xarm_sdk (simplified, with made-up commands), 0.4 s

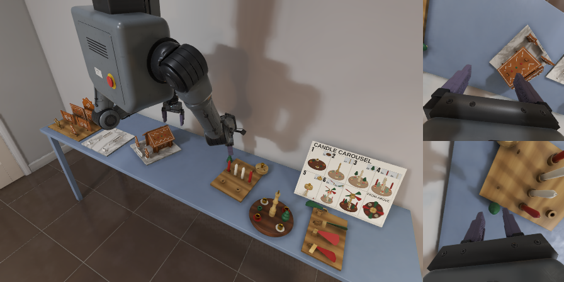R 507 -73 885, 13 -13 -98, -69 -72 0, 41. L 310 205 1040, 0 0 -100, -48 88 0, 94. Base. Camera -362 -747 1755, 58 56 -59, 71 -70 4
right.set_servo_cartesian([507.0, -72.8, 884.6, 179.9, -10.6, -43.8])
right.set_gripper_position(366)
left.set_servo_cartesian([309.7, 205.5, 1039.8, 179.8, -0.1, -151.3])
left.set_gripper_position(850)
base.move(0.0, 0.0, 0.0)

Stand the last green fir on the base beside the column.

right.set_servo_cartesian([507.6, -73.2, 872.1, 179.8, -10.6, -43.5])
left.set_servo_cartesian([310.1, 205.4, 1039.8, 179.8, -0.2, -151.3])
base.move(0.1, 0.1, 0.0)
